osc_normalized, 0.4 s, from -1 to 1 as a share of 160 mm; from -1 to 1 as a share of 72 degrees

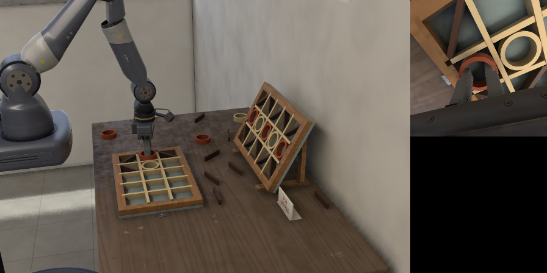R 412 31 37, 0 0 -100, -19 -98 0, 22. Base. Camera 283 -1470 755, 19 89 -41, 98 -22 -2

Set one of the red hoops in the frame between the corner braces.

[-0.002, -0.002, -0.027, 0.002, 0.001, -0.556, 0.53, 0.000, 0.000, 0.000]
